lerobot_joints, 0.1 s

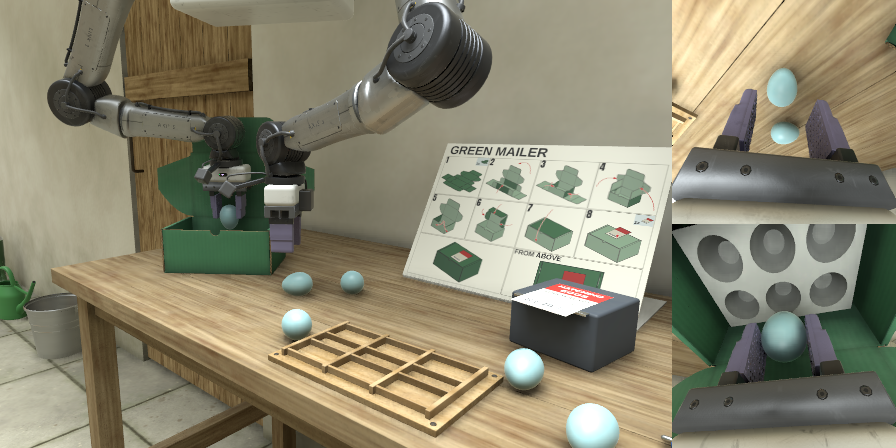R joints -15 39 -94 120 -14 -82 -93, -89 -132 115, -6 -1 -100, 13 -99 0, 42. L joints 43 18 -130 116 24 -76 -139, 107 66 99, 0 0 -100, -99 -11 0, 52. Torso joints 602. Base. Camera 938 347 291, -96 -22 -18, -22 97 0
{"right_j1.pos": -14.6, "right_j2.pos": 39.2, "right_j3.pos": -93.8, "right_j4.pos": 120.4, "right_j5.pos": -14.0, "right_j6.pos": -82.4, "right_j7.pos": -92.6, "right_grip.pos": 44, "left_j1.pos": 43.1, "left_j2.pos": 17.7, "left_j3.pos": -129.8, "left_j4.pos": 115.6, "left_j5.pos": 23.5, "left_j6.pos": -75.5, "left_j7.pos": -138.7, "left_grip.pos": 55, "t1.pos": 601.9, "forward.pos": 0.0, "left.pos": 0.0, "turn_left.pos": 0.0}

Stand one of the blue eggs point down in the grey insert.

{"right_j1.pos": -14.6, "right_j2.pos": 39.1, "right_j3.pos": -93.7, "right_j4.pos": 119.6, "right_j5.pos": -13.9, "right_j6.pos": -81.8, "right_j7.pos": -92.5, "right_grip.pos": 39, "left_j1.pos": 42.7, "left_j2.pos": 17.9, "left_j3.pos": -129.9, "left_j4.pos": 114.8, "left_j5.pos": 23.1, "left_j6.pos": -74.9, "left_j7.pos": -138.5, "left_grip.pos": 55, "t1.pos": 601.9, "forward.pos": -0.1, "left.pos": -0.1, "turn_left.pos": 0.0}
